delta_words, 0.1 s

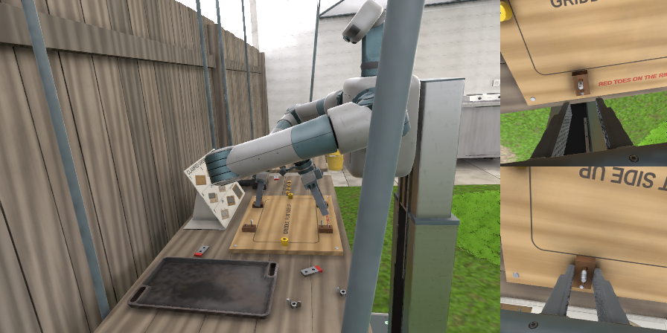R -3 551 1337, -22 98 4, -18 0 -98, 31. L 243 481 1052, 37 93 -6, 17 0 98, 42. Base. Camera 1372, -2 27 96, 100 8 0

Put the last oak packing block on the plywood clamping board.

R right 5 down 4 near 3 tipaway 0 close 8 L right 0 B500500500
